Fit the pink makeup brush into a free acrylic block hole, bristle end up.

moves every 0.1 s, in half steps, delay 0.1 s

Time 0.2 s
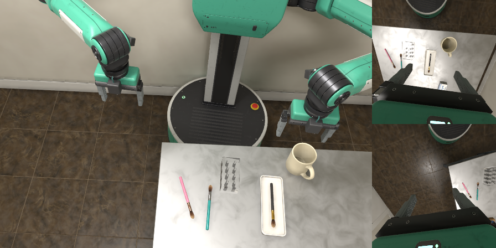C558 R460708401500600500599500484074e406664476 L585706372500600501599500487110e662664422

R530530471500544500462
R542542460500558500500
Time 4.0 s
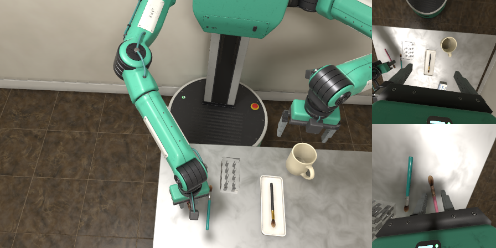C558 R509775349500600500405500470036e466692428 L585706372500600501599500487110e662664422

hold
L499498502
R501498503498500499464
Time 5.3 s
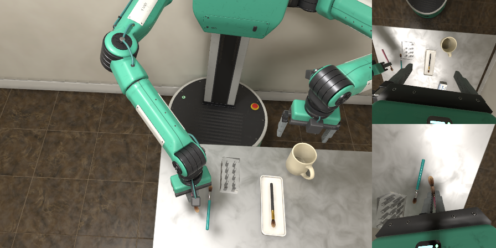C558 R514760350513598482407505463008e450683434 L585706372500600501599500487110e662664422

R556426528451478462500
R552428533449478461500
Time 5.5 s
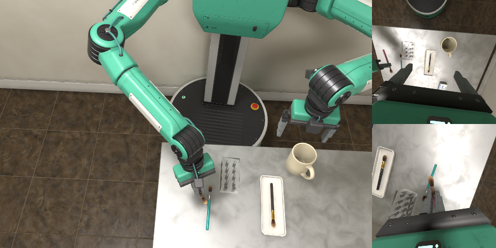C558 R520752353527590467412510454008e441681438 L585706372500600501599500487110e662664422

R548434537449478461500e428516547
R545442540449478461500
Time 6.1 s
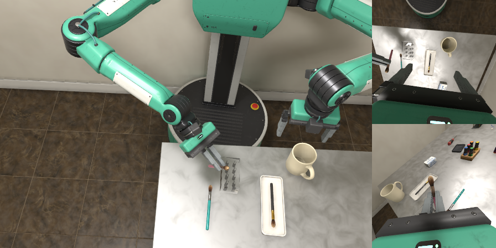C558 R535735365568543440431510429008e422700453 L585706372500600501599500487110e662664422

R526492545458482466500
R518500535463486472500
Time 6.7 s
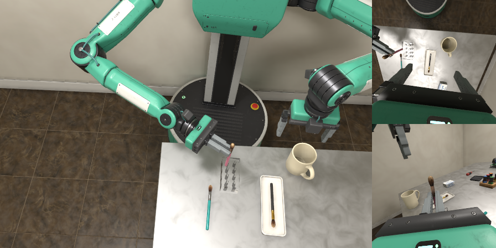C558 R541735375583502444444500417008e423727464 L585706372500600501599500487110e662664422

hold
hold
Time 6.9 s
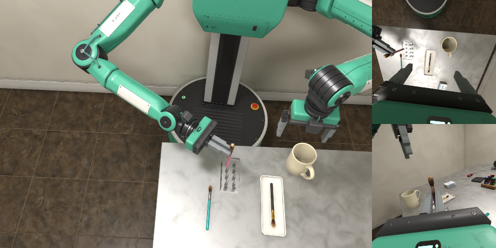C558 R541736375583501444444501417008e423727464 L585706372500600501599500487110e662664422

R499500502
hold
hold
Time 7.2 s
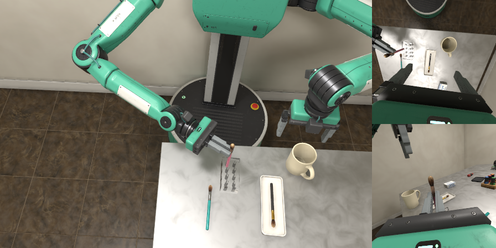C558 R541736375583501444444501417008e423727464 L585706372500600501599500487110e662664422

R503500499
R506504499
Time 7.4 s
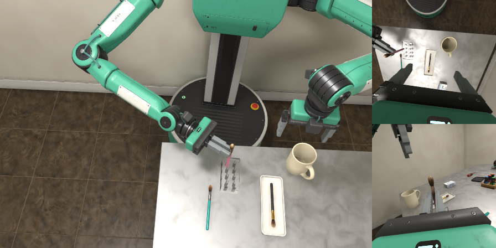C558 R540736375583501444444501417008e423727464 L585706372500600501599500487110e662664422

R506506499
R502508501
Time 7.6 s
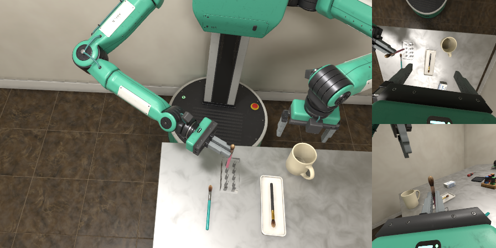C558 R541737375583501444444501417008e424728463 L585706372500600501599500487110e662664422

R501506503
R501506503
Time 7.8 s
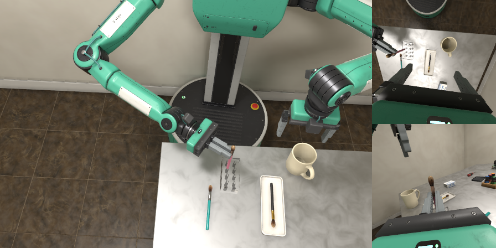C558 R541738375583501444444501417008e424728463 L585706372500600501599500487110e662664422

R499506502
R499506502
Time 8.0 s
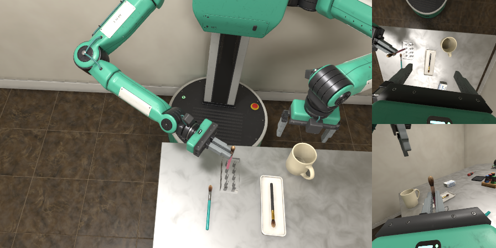C558 R541738375583501444444501417008e424729463 L585706372500600501599500487110e662664422

R501504503
hold
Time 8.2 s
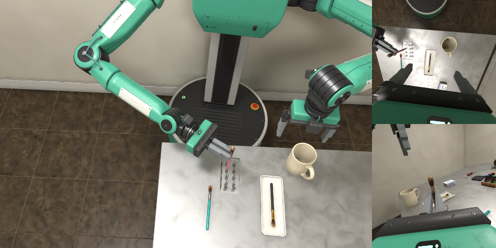C558 R541739374583501444444501417008e424729464 L585706372500600501599500487110e662664422

hold
hold
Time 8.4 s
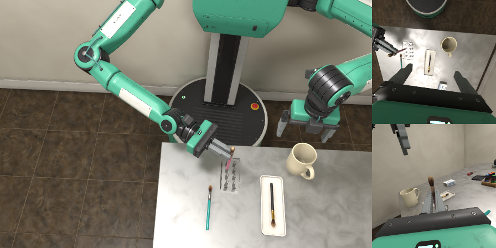C558 R541740374583501444444501417008e424729464 L585706372500600501599500487110e662664422

hold
hold
R502498501
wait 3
R501506503498500499500
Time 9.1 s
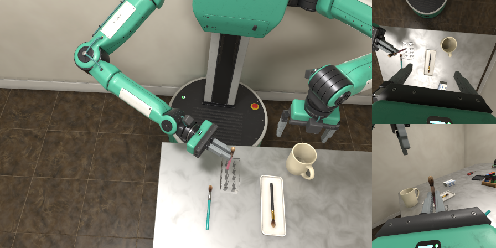C558 R541740374583501444444501417008e424729463 L585706372500600501599500487110e662664422

R501518503
R501526503
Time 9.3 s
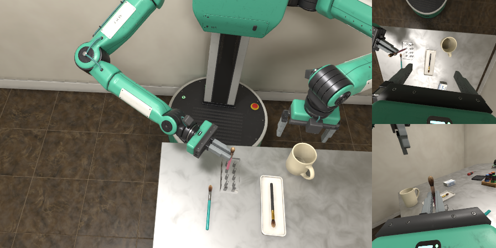C558 R541742375583500444444500417008e425730464 L585706372500600501599500487110e662664422

R502530501
R500530500e506502494
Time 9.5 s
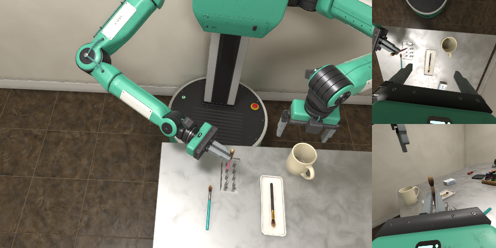C558 R542746374583500444444500417008e425732464 L585706372500600501599500487110e662664422

R499524502e505502496
R499516502e504502498
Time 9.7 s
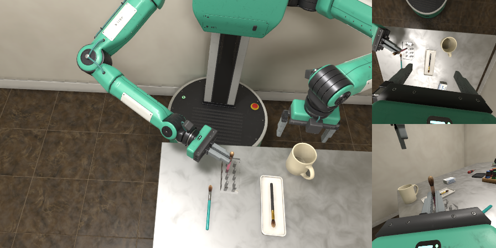C558 R542748374583500444444500417008e426732464 L585706372500600501599500487110e662664422

R501512503
hold
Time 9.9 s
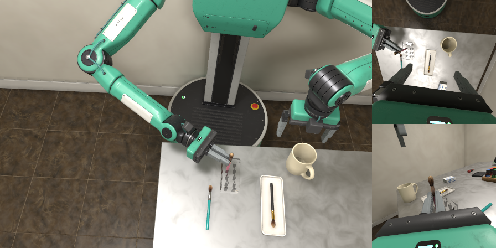C558 R542749374583500444444500417008e426733464 L585706372500600501599500487110e662664422

hold
R501502503502500501528
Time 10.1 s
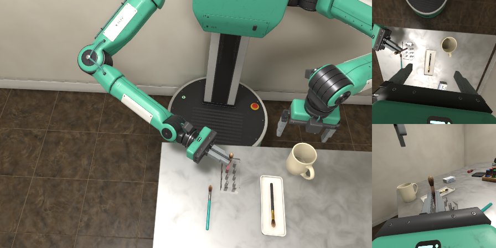C558 R542749374583500444444500417008e426733464 L585706372500600501599500487110e662664422

hold
hold
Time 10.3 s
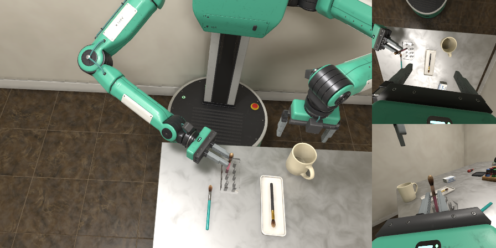C558 R542750374583501444444501417036e426733464 L585706372500600501599500487110e662664422

hold
R493496507
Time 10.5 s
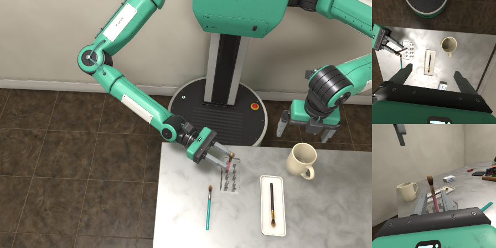C558 R542750374583501444444501417036e426733464 L585706372500600501599500487110e662664422

R482498514
R466494524
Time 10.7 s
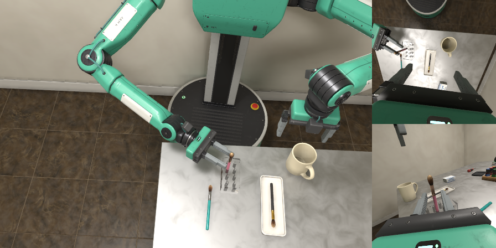C558 R540749376583501444444501417036e425732465 L585706372500600501599500487110e662664422

R453486534
R447476540
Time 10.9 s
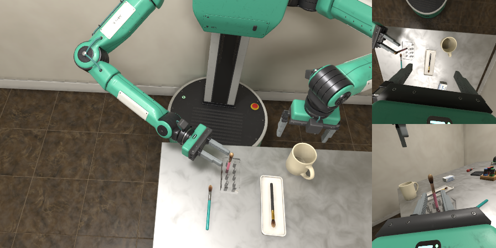C558 R533748380583501444444501417036e420730469 L585706372500600501599500487110e662664422

R447470540
R453468534
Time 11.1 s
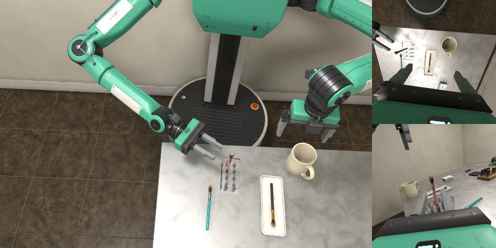C558 R529745383583501444444501417036e415726474 L585706372500600501599500487110e662664422

R465474525
R480484516
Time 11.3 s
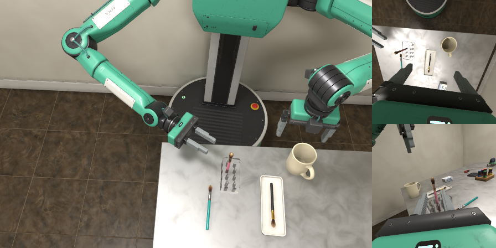C558 R525742386583501444444500417036e411723476 L585706372500600501599500487110e662664422

hold
R501498503
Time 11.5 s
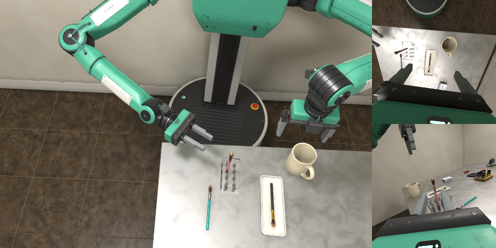C558 R524742386583501444444501417036e410722477 L585706372500600501599500487110e662664422

hold
hold
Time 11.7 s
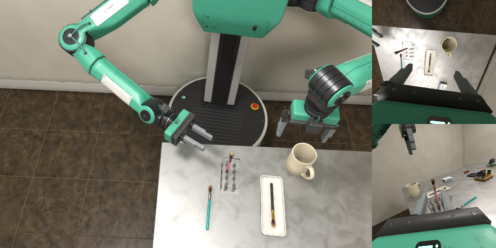C558 R524742386583501444444501417036e410722477 L585706372500600501599500487110e662664422

hold
hold
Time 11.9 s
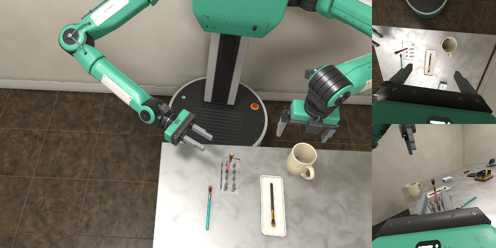C558 R524742386583501444444501417036e410722477 L585706372500600501599500487110e662664422

hold
hold
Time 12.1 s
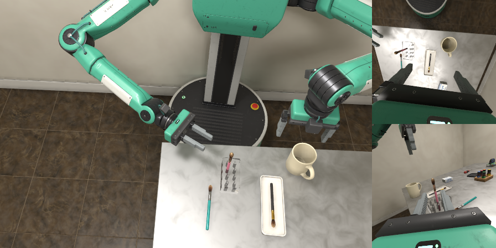C558 R524742386583501444444501417036e410722477 L585706372500600501599500487110e662664422

hold
hold
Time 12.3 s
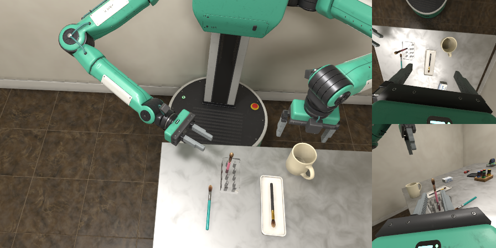C558 R524742386583501444444501417036e410722477 L585706372500600501599500487110e662664422

hold
hold
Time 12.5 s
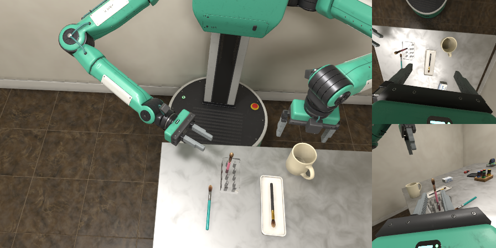C558 R524742386583501444444501417036e410722477 L585706372500600501599500487110e662664422

done
